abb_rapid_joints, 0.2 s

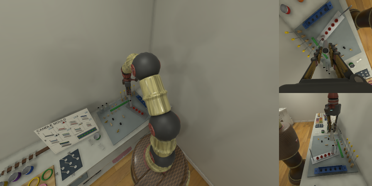R joints 15 16 27 87 0 50 -74, 608 -149 334, 1 0 -100, -86 51 -1, 25. Torso joints 426. Base. Camera 40 142 1054, 52 -39 -76, -60 -80 0
MoveAbsJ [14.6,15.9,27.2,86.7,0.4,49.6,-74.2], vmax, fine, tool0;
g_MoveTo 25.1;
Set_torso [425.7];
Set_base [0.0,0.0,0.0];

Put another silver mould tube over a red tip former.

MoveAbsJ [16.4,15.3,27.9,88.0,0.0,48.4,-75.3], vmax, fine, tool0;
g_MoveTo 18.8;
Set_base [-0.1,-0.1,0.0];
